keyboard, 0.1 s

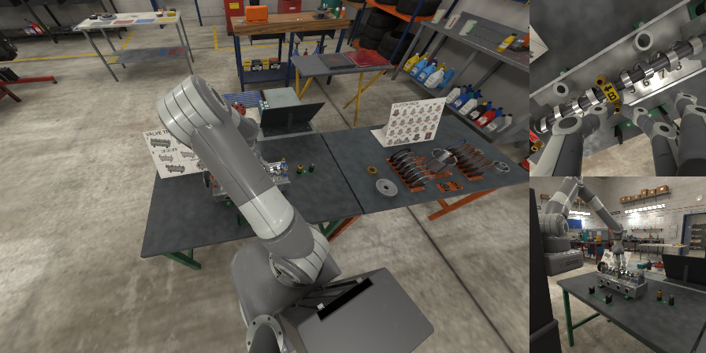R -78 754 565, -1 100 0, 94 0 -35, 8, tips 0 -17 176, 30 94 176, 0 14 178, -30 97 176. Base. Head -26 55. Camera 959, 0 82 58, 100 0 0

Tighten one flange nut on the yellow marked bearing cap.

> e11 x8 thumb 0 -1 0 middle 0 1 1 ring 0 -1 0
